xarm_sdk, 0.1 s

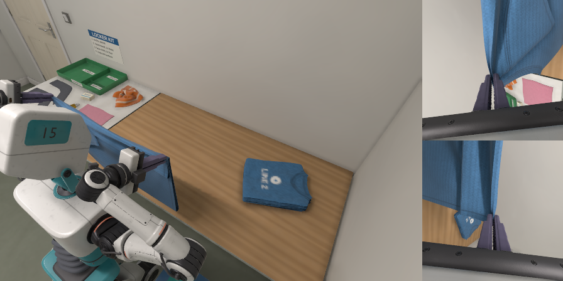R 288 -255 516, 88 2 -47, 47 1 88, 3. L 275 379 517, 88 2 -47, -47 -1 -88, 6. Base. Camera -64 -680 1129, 60 39 -70, 56 -83 2
right.set_servo_cartesian([288.0, -254.9, 515.5, 118.2, 0.0, 91.6])
right.set_gripper_position(23)
left.set_servo_cartesian([274.7, 379.2, 516.7, -118.1, 0.0, -88.7])
left.set_gripper_position(42)
base.move(0.0, 0.0, 0.0)

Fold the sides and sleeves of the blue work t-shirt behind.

right.set_servo_cartesian([287.9, -255.0, 515.8, 118.1, 0.0, 91.5])
right.set_gripper_position(5)
left.set_servo_cartesian([274.6, 379.3, 516.9, -118.0, 0.0, -88.7])
left.set_gripper_position(51)
